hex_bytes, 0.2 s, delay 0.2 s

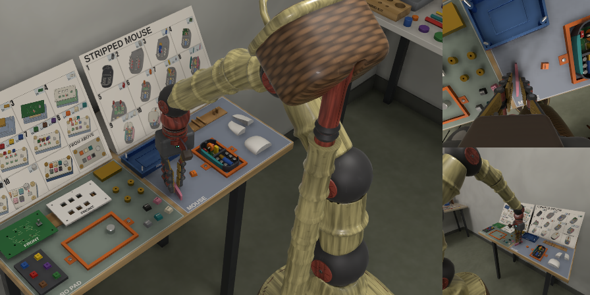R -52 1294 1291, 1 100 0, 89 0 46, 18. Base. Camera 1327, 4 67 74, 100 -6 0

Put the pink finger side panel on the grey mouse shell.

8048007FF800800800FFF800800800
